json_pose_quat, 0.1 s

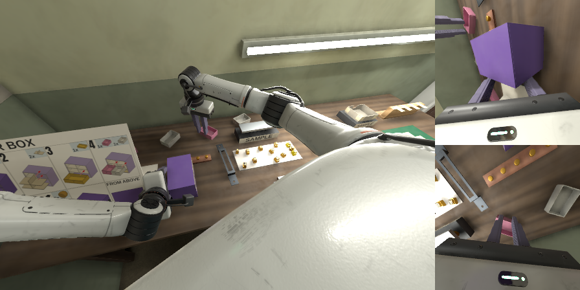R 590 -257 69, 3 -10 -99, 83 56 -4, 25. L 453 -26 54, 68 -24 -70, -65 24 -72, 70. Base. Camera 134 -43 552, 54 -36 -76, -55 -84 0
{"right": {"position": [0.590, -0.257, 0.069], "rotation": [0.037, 0.470, 0.881, -0.040], "gripper": 0.025}, "left": {"position": [0.453, -0.026, 0.054], "rotation": [0.224, -0.528, 0.754, -0.319], "gripper": 0.070}, "base": [0.000, 0.000, 0.000]}

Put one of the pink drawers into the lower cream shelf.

{"right": {"position": [0.635, -0.278, 0.072], "rotation": [0.092, 0.533, 0.838, -0.070]}}
